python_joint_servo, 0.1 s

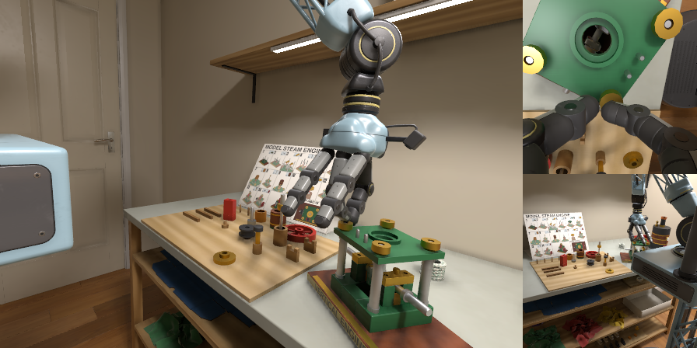R joints -21 37 -49 120 38 45 132, 561 -168 966, -8 0 -100, -99 7 8, 1, tips 0 -23 175, 30 125 156, 0 2 169, -30 126 156. Torso joints 547. Camera 132 -349 1096, 73 66 -15, 68 -74 5
arm.servo_j([-0.367, 0.653, -0.847, 2.100, 0.661, 0.779, 2.297])
arm.gripper.move(0.001)
arm.move_thumb(0.000, -0.023, 0.175)
arm.move_index(0.030, 0.125, 0.156)
arm.move_middle(0.000, 0.002, 0.169)
arm.move_ring(-0.030, 0.126, 0.156)
torso.move(0.547)

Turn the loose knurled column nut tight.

arm.servo_j([-0.367, 0.650, -0.847, 2.104, 0.655, 0.775, 2.288])
arm.gripper.move(0.037)
arm.move_thumb(0.000, -0.026, 0.175)
arm.move_middle(0.000, 0.035, 0.179)
arm.move_ring(-0.030, 0.125, 0.156)
